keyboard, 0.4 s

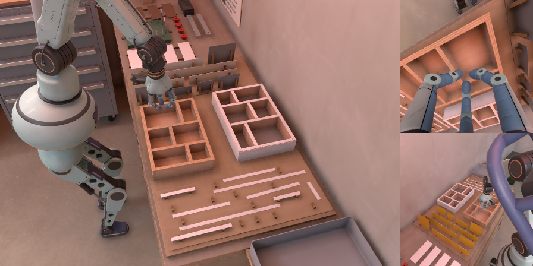R -144 940 1056, 5 100 6, 66 -8 74, 15, tips 0 -16 146, 13 8 146, -14 8 146. Base. Camera 1079, 0 72 70, 100 0 0

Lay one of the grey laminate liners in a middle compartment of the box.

> a33 r2 w68 i4 q27 l2 z2
